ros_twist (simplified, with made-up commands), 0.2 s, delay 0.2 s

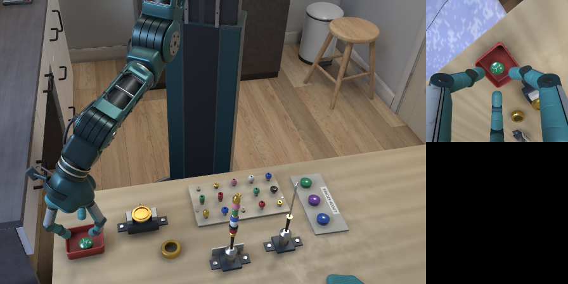R 566 -121 74, 0 0 -100, -75 66 0, 43, tips 0 -30 152, 26 15 152, -26 15 152. Base. Camera 1094 245 835, -74 -13 -66, -19 98 3

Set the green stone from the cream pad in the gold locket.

twist: {linear: {x: -0.060, y: 0.096, z: 0.001}, angular: {x: 0.00, y: 0.00, z: 0.22}}
gripper: {position: 0.043}
thumb: {thumb_x: 0.000, thumb_y: 0.000, thumb_z: 0.000}
index: {index_x: 0.000, index_y: 0.000, index_z: 0.000}
middle: {middle_x: 0.000, middle_y: 0.000, middle_z: 0.000}
cmd_vel: {linear: {x: 0.000, y: 0.000}, angular: {z: 0.00}}
